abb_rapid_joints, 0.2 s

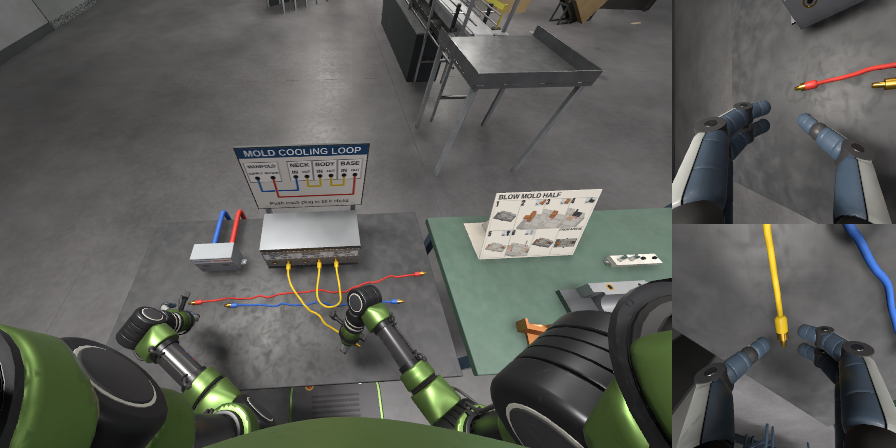R joints -28 -17 102 33 -104 68, 260 -69 63, 0 -7 -100, 81 -58 4, 30, tips 0 -24 145, 12 23 147, -12 22 147. L joints 52 -14 109 19 -93 17, 359 500 141, 47 47 -75, -11 -81 -58, 30, tips 0 24 145, 12 -23 147, -12 -23 147. Torso joints 822. Base. Camera 104 -3 977, 57 -3 -82, -6 -100 0
T_ROB_R: MoveAbsJ [-28.0,-16.7,102.0,33.0,-103.8,67.7], vmax, fine, tool0;
T_ROB_R: g_MoveTo 29.6;
T_ROB_R: Set_thumb [0.0,-23.9,145.5];
T_ROB_R: Set_index [11.5,23.2,146.9];
T_ROB_R: Set_middle [-11.5,22.4,146.7];
T_ROB_L: MoveAbsJ [52.2,-13.6,109.4,19.4,-92.6,16.9], vmax, fine, tool0;
T_ROB_L: g_MoveTo 29.6;
T_ROB_L: Set_thumb [0.0,23.9,145.3];
T_ROB_L: Set_index [11.5,-22.8,146.8];
T_ROB_L: Set_middle [-11.5,-22.8,146.8];
Set_torso [822.5];
Set_base [0.0,0.0,0.0];

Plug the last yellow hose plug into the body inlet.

T_ROB_R: MoveAbsJ [-28.5,-15.3,99.9,32.9,-104.5,68.8], vmax, fine, tool0;
T_ROB_R: g_MoveTo 29.7;
T_ROB_R: Set_thumb [0.0,-23.8,145.5];
T_ROB_R: Set_index [11.5,22.9,147.1];
T_ROB_R: Set_middle [-11.5,22.7,146.8];
T_ROB_L: g_MoveTo 29.9;
T_ROB_L: Set_thumb [0.0,23.8,145.0];
T_ROB_L: Set_index [11.5,-23.2,146.5];
T_ROB_L: Set_middle [-11.5,-23.2,146.5];
Set_base [0.0,-0.1,0.0];
